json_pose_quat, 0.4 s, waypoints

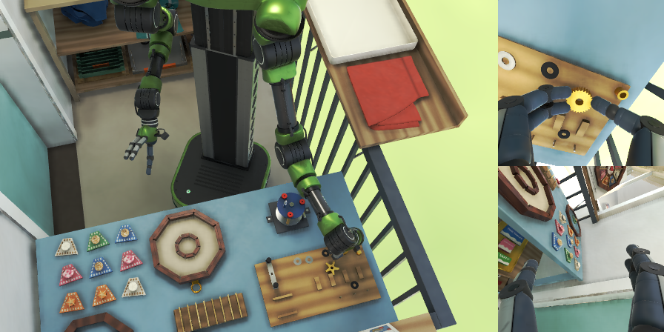R 392 -168 153, 99 7 -15, 16 -25 95, 126, tips 0 -75 146, 12 74 147, -12 74 147. L 459 611 40, 0 0 -100, -72 70 0, 25, tips 0 21 129, 12 -20 131, -12 -21 131. Base. Camera 1038 372 1674, -44 -10 -89, -27 96 3
{"right": {"position": [0.392, -0.168, 0.153], "rotation": [0.378, 0.586, 0.479, 0.533], "gripper": 0.126, "thumb": [0.000, -0.075, 0.146], "index": [0.012, 0.074, 0.147], "middle": [-0.012, 0.074, 0.147]}, "left": {"position": [0.459, 0.611, 0.040], "rotation": [0.001, -0.388, 0.922, 0.002], "gripper": 0.025, "thumb": [0.000, 0.021, 0.129], "index": [0.012, -0.020, 0.131], "middle": [-0.012, -0.021, 0.131]}, "base": [0.000, 0.000, 0.000]}

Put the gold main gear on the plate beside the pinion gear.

{"right": {"position": [0.392, -0.169, 0.153]}, "left": {"position": [0.419, 0.485, 0.123], "rotation": [0.000, -0.127, 0.992, -0.002], "gripper": 0.010, "thumb": [0.000, 0.016, 0.127], "index": [0.012, -0.016, 0.129], "middle": [-0.012, -0.017, 0.129]}}
